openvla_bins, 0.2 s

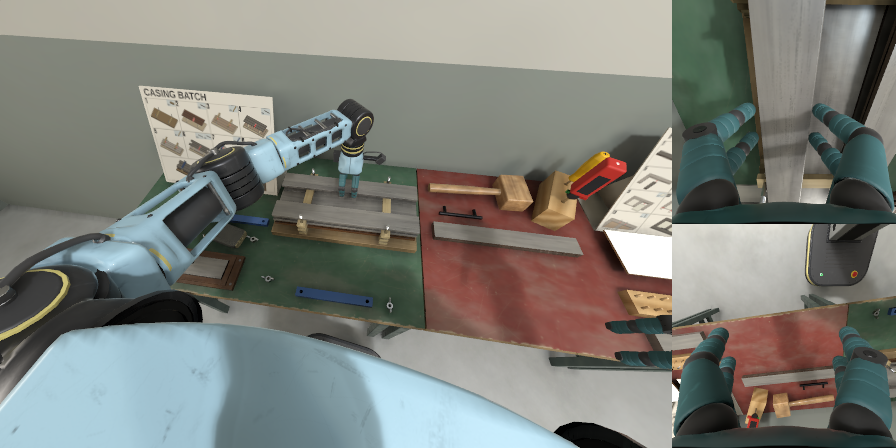R 439 168 281, 0 53 85, -96 -23 14, 112, tips 19 -66 131, 19 66 131, -19 66 131, -19 -66 131. L 42 -123 701, 0 53 85, -15 84 -52, 59, tips 19 38 131, 19 -38 131, -19 -38 131, -19 38 131. Base. Head 16 58. Camera 618, 0 -53 -85

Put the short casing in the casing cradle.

128 128 128 128 128 128 255 128 128 128 128 128 128 128 128 128 128 128 128 126 122 117 128 128 128 138 128 129 128 128 128 128 128 128 128 128 129 128 128 128 128 128 128
